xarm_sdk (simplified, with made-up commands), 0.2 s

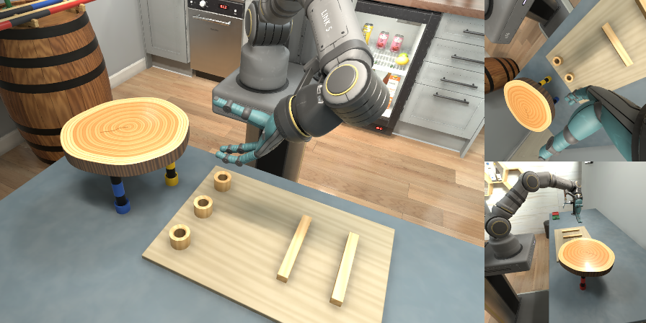R 492 101 267, 9 -99 -7, -7 6 -100, 81, tips 13 -10 103, 20 89 104, 6 90 105. Base. Camera 888 307 577, -70 -30 -64, -43 90 6
arm.set_servo_cartesian([492.3, 100.7, 266.6, -93.9, -3.9, -174.5])
arm.set_gripper_position(850)
arm.move_thumb(12.6, -10.4, 103.3)
arm.move_index(20.0, 88.9, 104.1)
arm.move_middle(5.6, 89.6, 105.3)
base.move(0.0, 0.0, 0.0)

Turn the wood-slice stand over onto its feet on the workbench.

finish()
